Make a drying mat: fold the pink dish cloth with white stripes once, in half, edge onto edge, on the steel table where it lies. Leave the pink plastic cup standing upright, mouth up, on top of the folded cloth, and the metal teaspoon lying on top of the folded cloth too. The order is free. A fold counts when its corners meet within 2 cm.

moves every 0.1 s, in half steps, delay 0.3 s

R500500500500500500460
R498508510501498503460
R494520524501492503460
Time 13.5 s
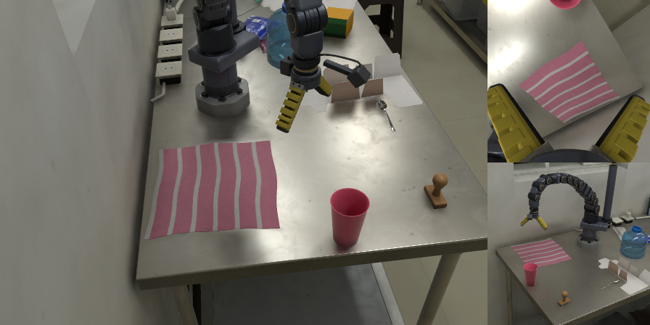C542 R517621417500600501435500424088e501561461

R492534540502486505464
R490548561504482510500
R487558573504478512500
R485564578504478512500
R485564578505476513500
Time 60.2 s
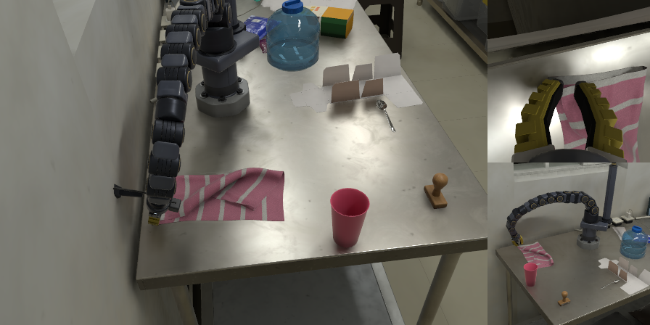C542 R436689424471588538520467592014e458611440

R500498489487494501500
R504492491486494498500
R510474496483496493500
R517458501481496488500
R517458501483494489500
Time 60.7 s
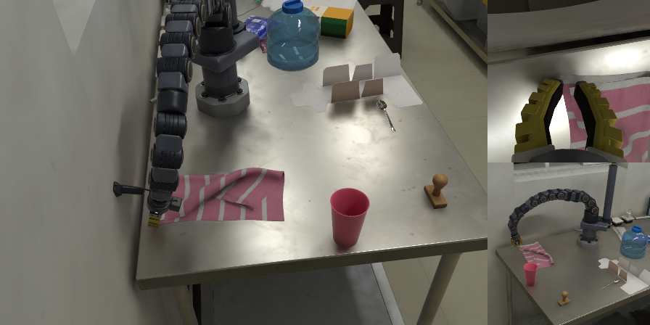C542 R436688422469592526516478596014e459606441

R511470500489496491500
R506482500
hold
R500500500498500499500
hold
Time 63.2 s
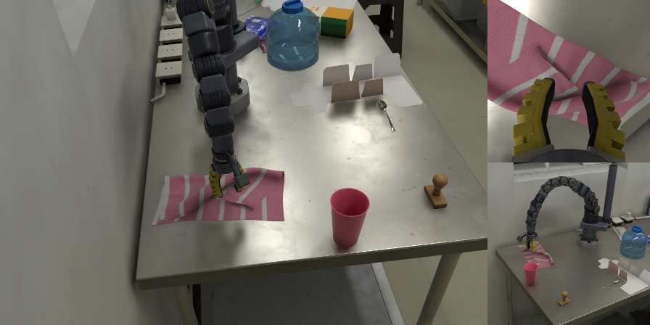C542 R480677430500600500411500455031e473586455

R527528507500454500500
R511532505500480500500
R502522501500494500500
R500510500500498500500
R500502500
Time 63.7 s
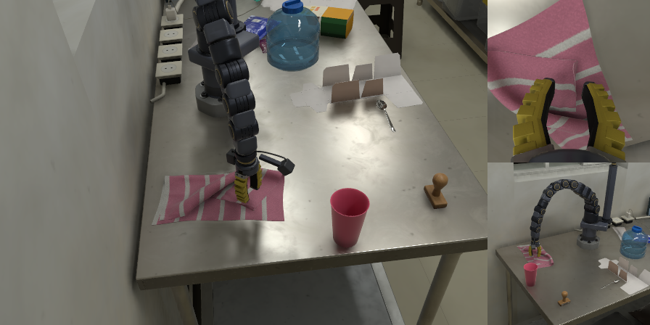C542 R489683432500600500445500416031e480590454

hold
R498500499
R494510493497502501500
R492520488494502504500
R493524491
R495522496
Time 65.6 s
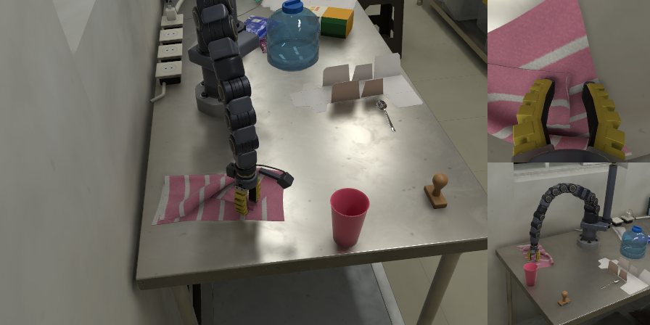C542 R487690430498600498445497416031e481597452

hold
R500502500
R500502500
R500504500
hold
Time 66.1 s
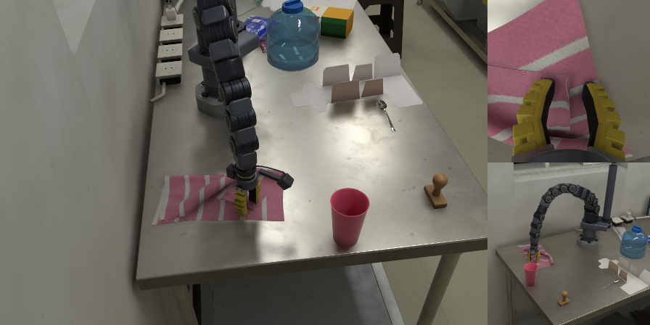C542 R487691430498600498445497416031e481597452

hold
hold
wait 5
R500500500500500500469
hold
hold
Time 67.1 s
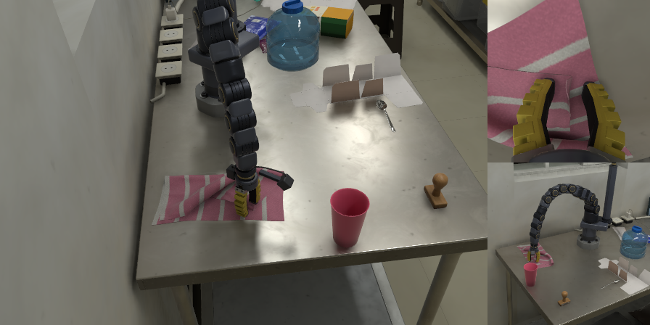C542 R487691430498600498445497416031e481598452

hold
hold
hold
hold
R503480503502496501500
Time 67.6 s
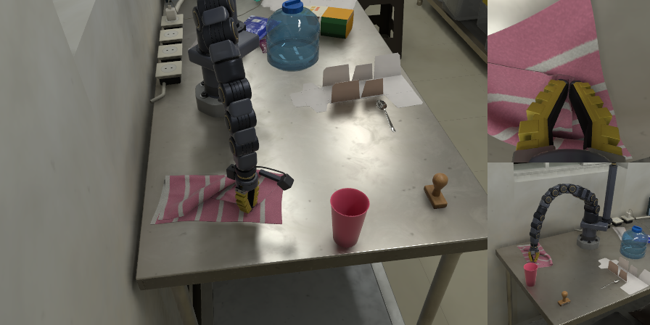C542 R487691430498600498445497416000e481597452

R508458508505490498500
R512442512508484497500
R519430512510480496500
R528426510514476497500
R537434500516470498500
R542464478519466495500
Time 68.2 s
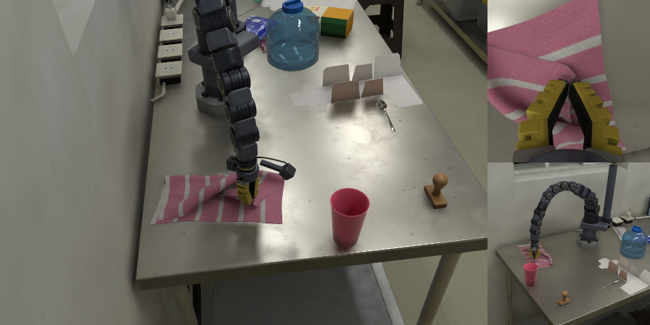C542 R489682432500600502453501412000e480588455

R546498463522464494500e560536466
R538530455520468493500e560564454
R528552458518474492500e546584452
R518552468513484495500e524578462
R511540479510490498500
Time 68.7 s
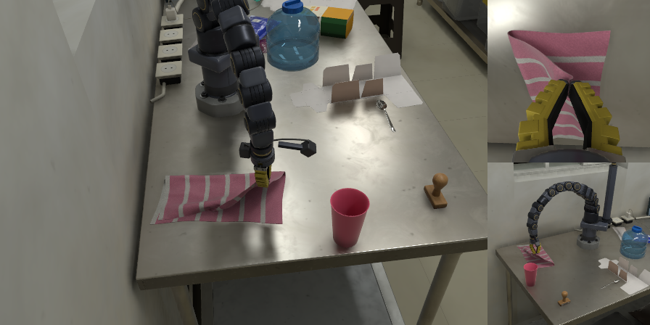C542 R498671428501599517478517404000e489587453

R505522487
hold
hold
R498498499
hold
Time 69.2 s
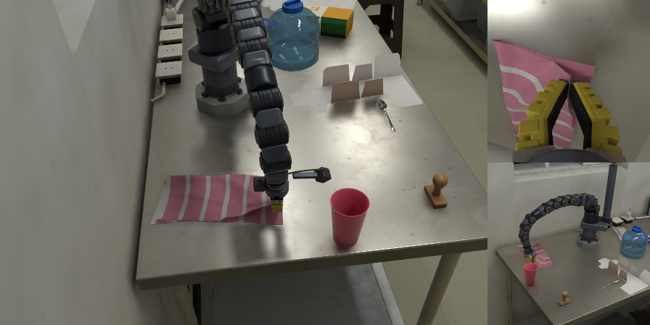C542 R504682420502596529493529405000e497605444

hold
hold
R500508496505500498500
R500518494510502498500
R502524494512502498500
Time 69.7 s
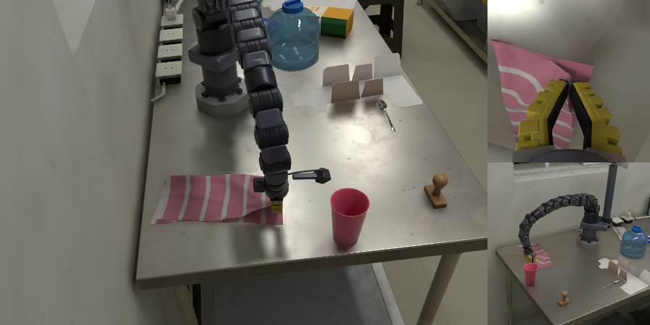C542 R503682420502596529493529404000e496605444

R500524494512502498500
R500524494
R500524494503500497500
R500514494
hold
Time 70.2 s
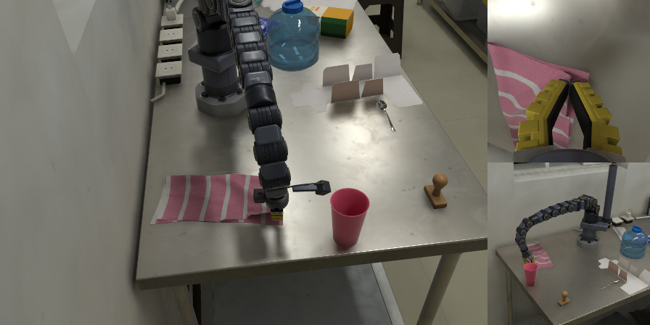C542 R503687419504593537492537407000e496614441

hold
hold
hold
R500500500500500500512
hold
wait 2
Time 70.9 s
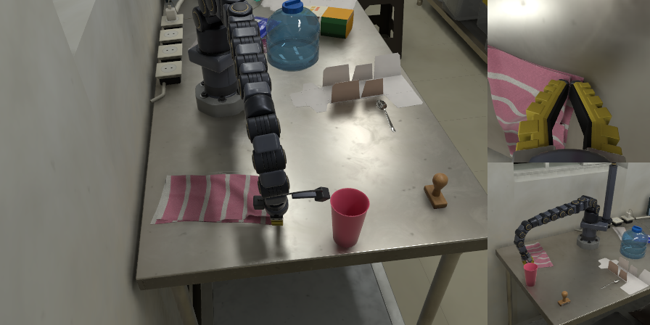C542 R503690418505593537492538408000e496620441

hold
hold
R500500489488502502500e500478500
R500500478476502505500
R496494479470500505500
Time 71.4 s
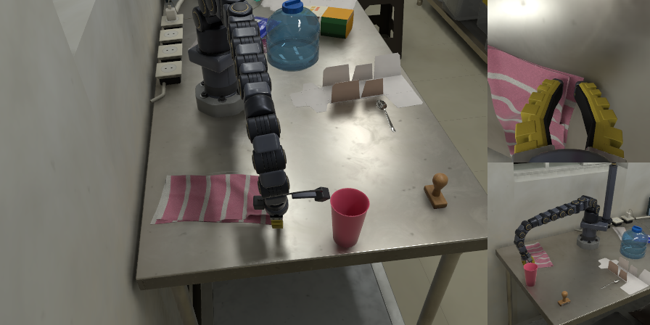C542 R503690418505593537492538408014e496620441

R492478484468502504500
R477454497472516506500
R467436512478532506500
R455452520487556505500
R443478522494578504500
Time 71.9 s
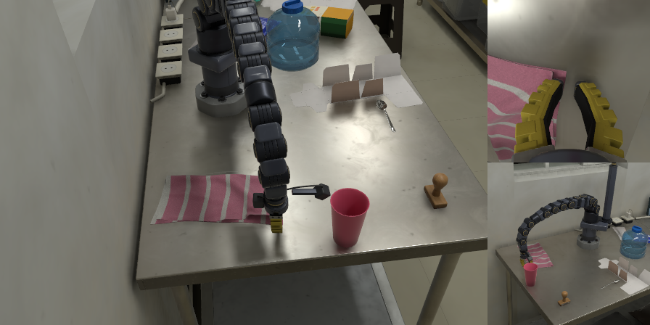C542 R502688413502598517490517402014e496609443

R440490520497588503500
R440492520498590504500
R440492518498590504500
R438492518498590504500
R438494518497590503500
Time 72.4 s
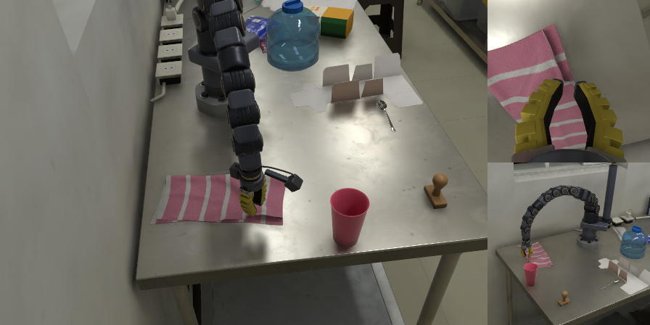C542 R488678419502600504431504427014e480591450

R442494515496590505500
R442498515496590505500
R442502510494588504500
R442504508493590506500
R445506507495590507500
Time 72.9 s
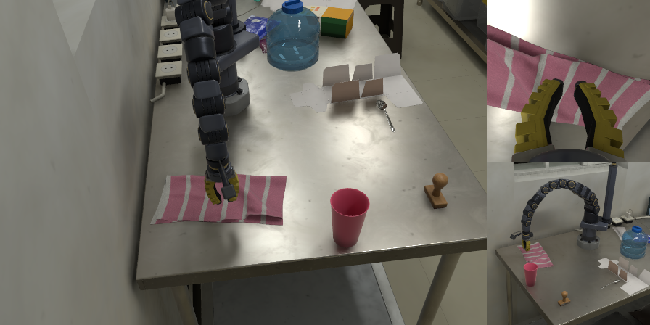C542 R472676423499600500400499503014e467587453

R445506503494590508500
R446508504492588508500
R446508505492590508500
R446510505492588508500
R446516504494584508500
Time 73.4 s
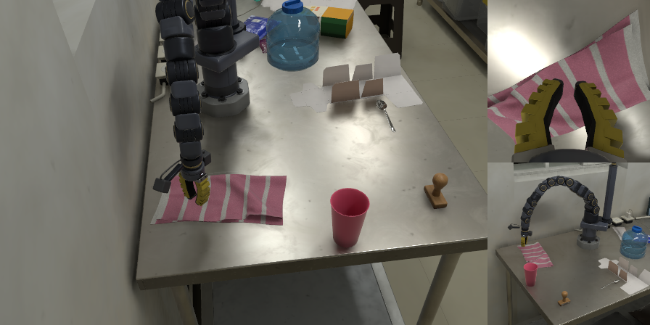C542 R456677425491600498436496577014e460586453

R446522504495574507500
R458528502496546505500
R473528502497520503500
R488518504
R497508503
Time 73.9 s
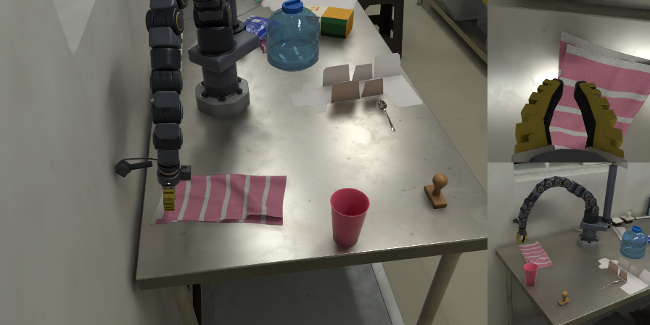C542 R442682427483599502505499600014e454591451

hold
hold
R505496515502500496500
R509492530500500494500
R514488545499500491500
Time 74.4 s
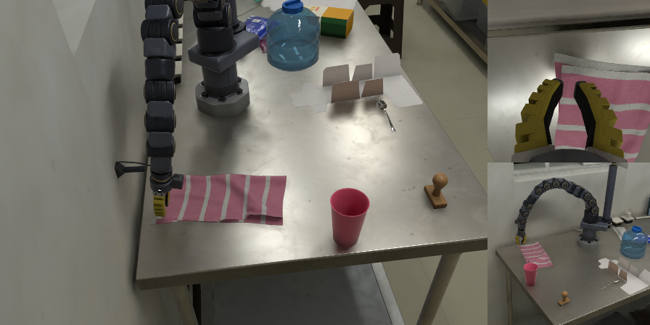C542 R439685427482598501510500600014e453593451

R518484551498500490500
R514486545499500491500
R510492534500500494500
R505496515
R502498505
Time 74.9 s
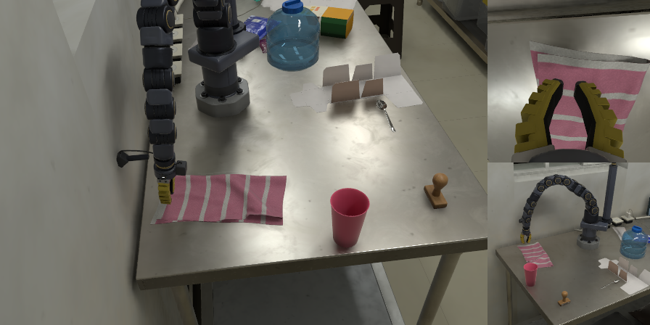C542 R443682437489599501510500600014e451587457

hold
hold
R495506487499502502515
R487510473498502504500
R479514457497504507500
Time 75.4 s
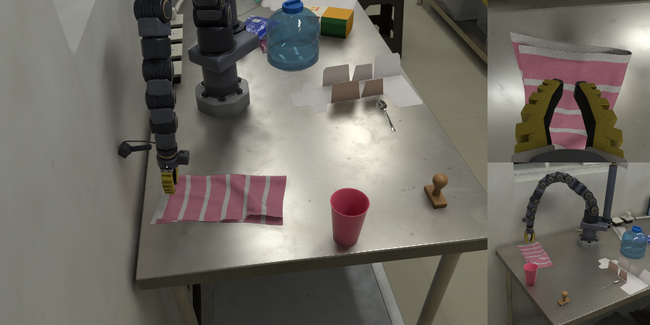C542 R444681440491600501510500600014e451586458

R475518446495506511500
R480526455496504509500
R487528464497502507500
R493526480
R496518490
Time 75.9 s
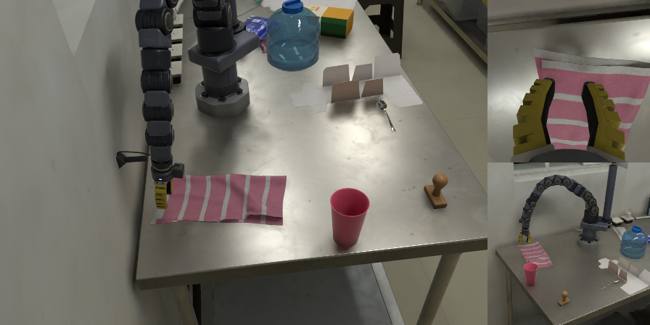C542 R439685430485599499513503599031e452593452

R499508497
hold
hold
hold
R498500499
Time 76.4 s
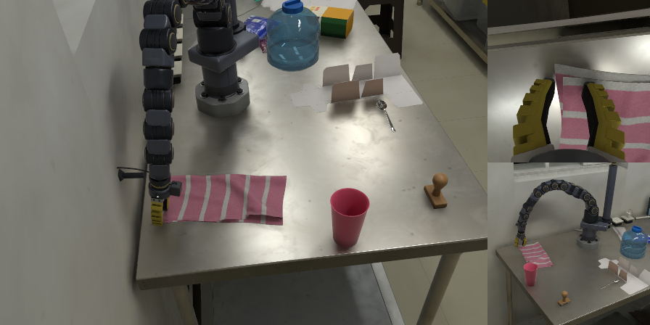C542 R438690427483598499514504599031e452598450

R498502499
R500504500
hold
R500502500
R500502500
R500504500
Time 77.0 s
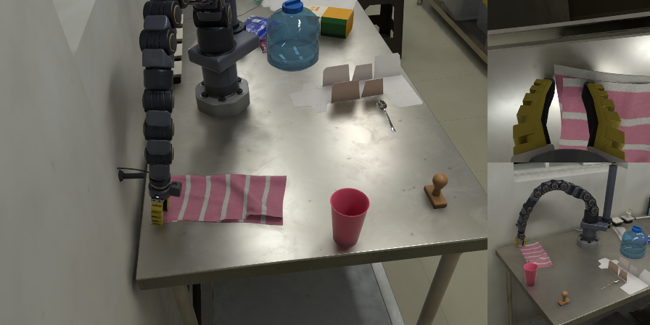C542 R438691426483598499514504599031e452598450

hold
R500502500
R500502500
R500504500
R500500500
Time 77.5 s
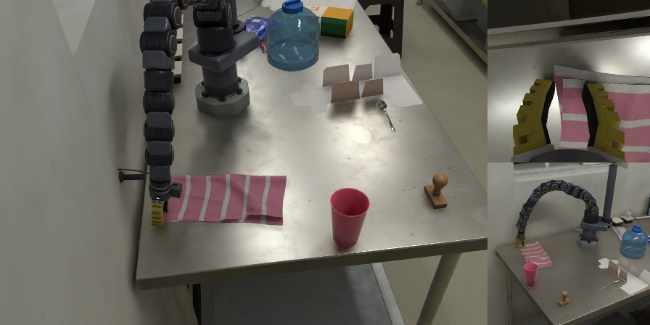C542 R438691426483598498514504599031e452599450

hold
hold
hold
hold
hold
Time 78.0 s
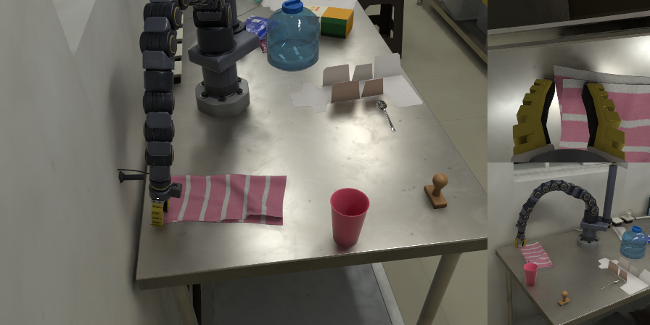C542 R438691426483598499514504599031e452599450

R500500500500500500469
hold
hold
hold
hold
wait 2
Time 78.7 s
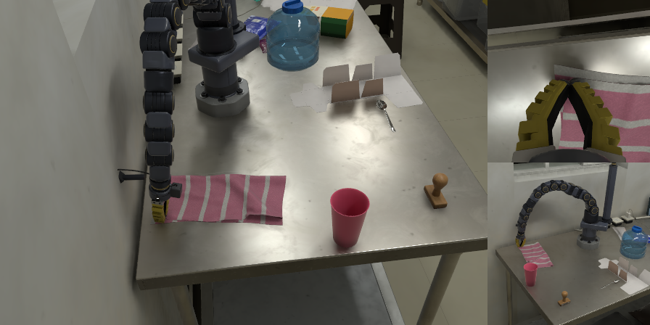C542 R438691426483598499514504599000e452599450

hold
R499490502
R497482501
R494484500501500503500
R494492498501500507500
R495496496501500509500
R495500496501500509500
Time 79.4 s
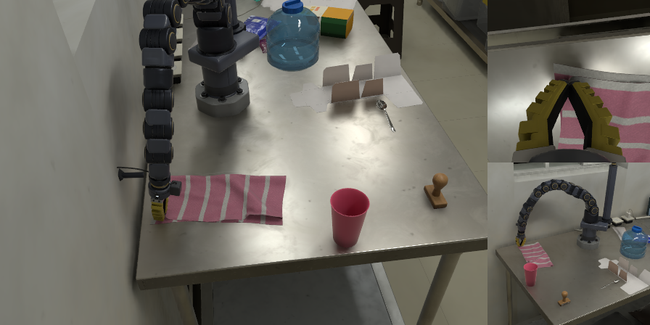C542 R437689427482598499514504599000e452597450

R495502496500500506500
R497502497500500504500
R496500498500500504500
hold
R500500500
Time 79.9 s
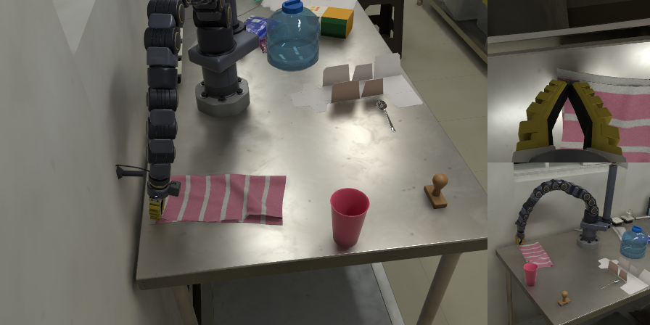C542 R436689426476597499513504599000e454597449

hold
R502500501500500500529
R504498502501500498500
R508496501
R508496501500500496500
R504498502500500496500
